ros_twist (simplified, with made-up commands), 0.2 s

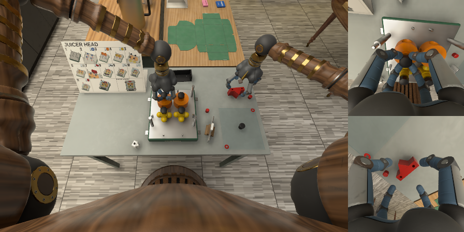R 660 -389 90, 0 0 -100, 99 11 0, 104, tips 0 -62 179, 61 0 179, 0 62 179, -62 0 179. L 564 52 137, 0 1 -100, 76 -65 -1, 29, tips 0 24 178, 25 0 178, 0 -25 178, -24 -1 177. Base. Head 0 64. Camera 99 -2 837, 44 0 -90, 0 -100 0

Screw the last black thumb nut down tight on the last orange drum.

right_twist: {linear: {x: 0.000, y: 0.000, z: 0.000}, angular: {x: 0.00, y: 0.00, z: 0.00}}
right_gripper: {position: 0.104}
right_thumb: {thumb_x: 0.000, thumb_y: 0.000, thumb_z: 0.000}
right_index: {index_x: 0.000, index_y: 0.000, index_z: 0.000}
right_middle: {middle_x: 0.000, middle_y: 0.000, middle_z: 0.000}
right_ring: {ring_x: 0.000, ring_y: 0.000, ring_z: 0.000}
left_twist: {linear: {x: -0.001, y: 0.004, z: -0.001}, angular: {x: 0.00, y: 0.00, z: -1.81}}
left_gripper: {position: 0.014}
left_thumb: {thumb_x: 0.000, thumb_y: 0.000, thumb_z: 0.000}
left_index: {index_x: 0.000, index_y: 0.000, index_z: 0.000}
left_middle: {middle_x: 0.000, middle_y: 0.000, middle_z: 0.000}
left_ring: {ring_x: -0.002, ring_y: 0.005, ring_z: 0.004}
cmd_vel: {linear: {x: 0.000, y: 0.000}, angular: {z: 0.00}}
head: {pan: 0.00, tilt: 0.00}
